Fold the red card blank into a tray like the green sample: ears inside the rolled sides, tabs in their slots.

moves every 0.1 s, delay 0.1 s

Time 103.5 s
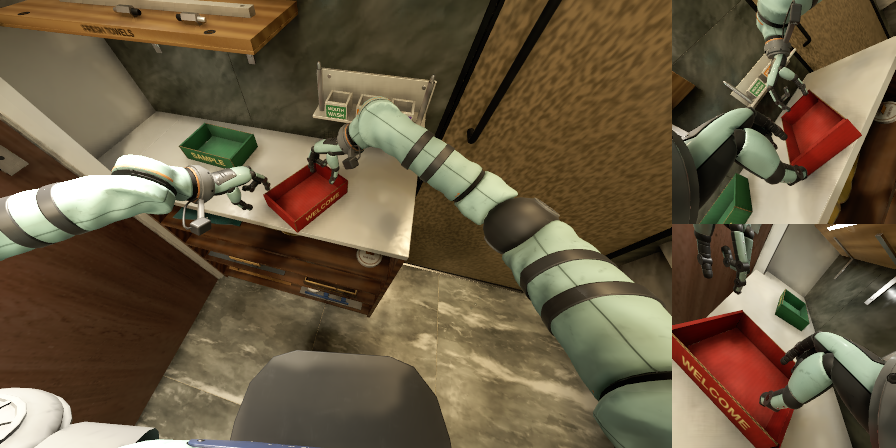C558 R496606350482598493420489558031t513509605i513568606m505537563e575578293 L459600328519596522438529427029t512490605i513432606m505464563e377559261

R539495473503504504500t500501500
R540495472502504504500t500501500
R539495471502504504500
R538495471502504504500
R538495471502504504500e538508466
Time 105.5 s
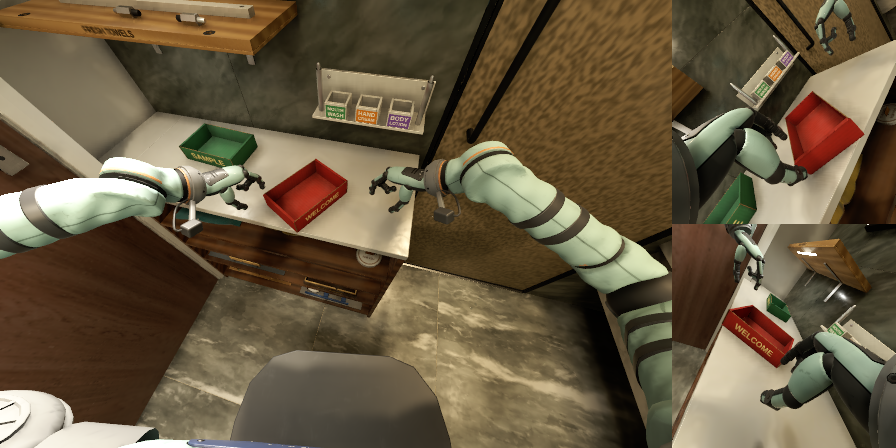C558 R529602326470595505430474567030t513510604i513568606m505537563e615586266 L458600328520595523438531428029t512490605i513432606m506463563e375556258

hold
hold
hold
hold
hold
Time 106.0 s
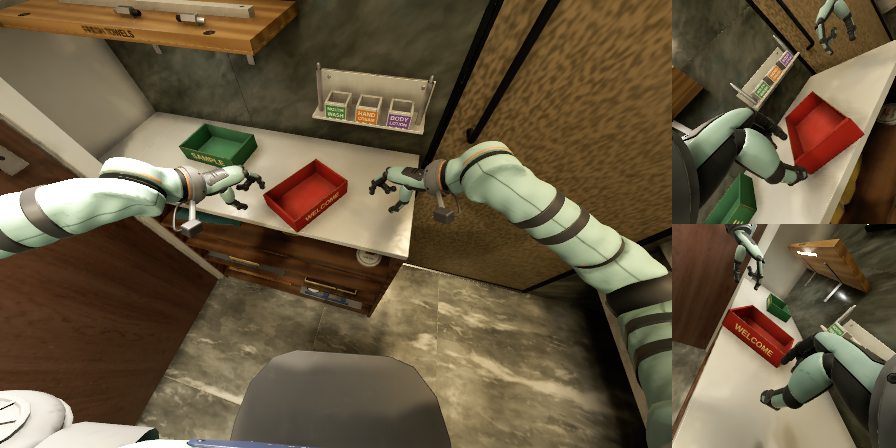C558 R529602326470595505430474567030t513510604i513568606m505537563e615586266 L458600328520595523438531428029t512490605i513432606m506463563e375556258

hold
hold
hold
hold
hold
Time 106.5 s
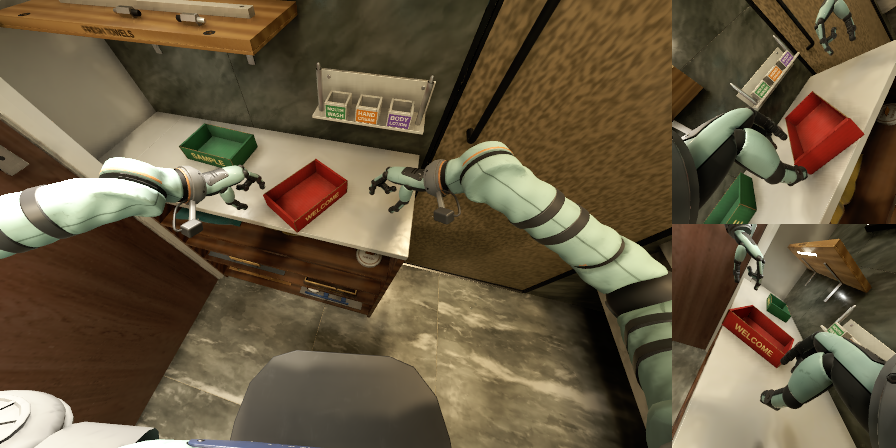C558 R529602326470595505430474567030t513510604i513568606m505537563e615586266 L458600328520595523438531428029t512490605i513432606m506463563e375556258

done
